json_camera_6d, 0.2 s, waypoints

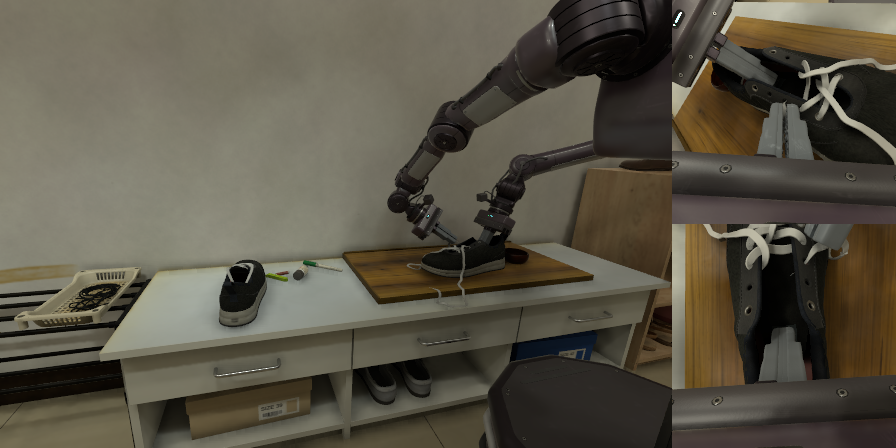R 462 79 1023, -43 90 8, -35 -24 91, 0. L 372 47 1023, 81 58 -5, -54 72 -43, 3. Base. Camera 808, 2 -97 -25
{"right": {"position": [0.462, 0.079, 1.023], "rotation": [-0.833, -0.365, -0.416, -0.347, -0.242, 0.906], "gripper": 0.000}, "left": {"position": [0.372, 0.047, 1.023], "rotation": [0.218, -0.378, -0.900, -0.539, 0.722, -0.434], "gripper": 0.003}, "base": [0.000, 0.000, 0.000]}

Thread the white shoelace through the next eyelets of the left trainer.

{"right": {"position": [0.462, 0.079, 1.023], "rotation": [-0.833, -0.364, -0.416, -0.347, -0.242, 0.906], "gripper": 0.000}, "left": {"position": [0.371, 0.048, 1.024], "rotation": [0.200, -0.362, -0.911, -0.532, 0.741, -0.411], "gripper": 0.004}, "base": [0.000, 0.000, 0.000]}
